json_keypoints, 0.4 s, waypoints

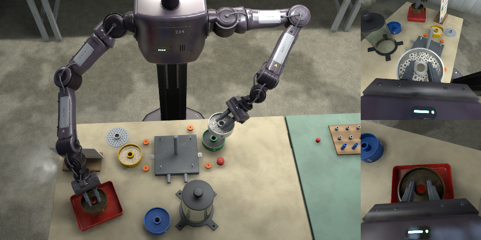R 650 -360 85, 52 24 -82, 41 -91 0, 31. L 374 205 239, 27 -72 -64, -94 -35 0, 31. Base. Camera 1251 -11 1643, -54 2 -84, 4 100 0
{"right": {"points": [587.2, -388.9, 183.1, 639.2, -336.9, 84.9, 660.3, -383.3, 84.7]}, "left": {"points": [341.6, 291.0, 316.2, 349.6, 196.2, 238.7, 397.5, 214.0, 238.9]}, "base": [0.0, 0.0, 0.000]}

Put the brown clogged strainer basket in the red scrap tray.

{"right": {"points": [587.6, -387.7, 172.2, 646.0, -349.8, 74.0, 654.3, -368.1, 73.9]}, "left": {"points": [341.0, 291.4, 316.6, 363.6, 201.8, 239.4, 382.6, 208.8, 239.4]}}
